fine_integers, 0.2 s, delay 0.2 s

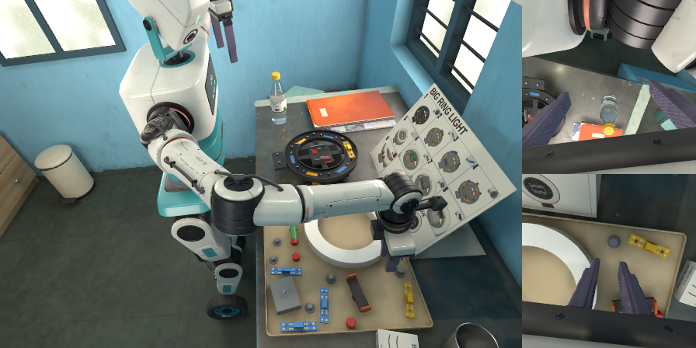R 545 -459 69, 10 0 -100, -7 -100 0, 30. L 184 223 342, 0 0 -100, -35 93 0, 128. Base. Camera 294 -822 789, -4 70 -71, 99 -6 -11
54541,-45902,6924,-31350,1046,-1520,3006,18392,22268,34204,-5661,30881,-6,12800,0,0,0

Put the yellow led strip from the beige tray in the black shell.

57607,-53046,5144,-31238,4486,-1965,2771,18394,22270,34189,-5661,30889,5,12800,20,-15,-1
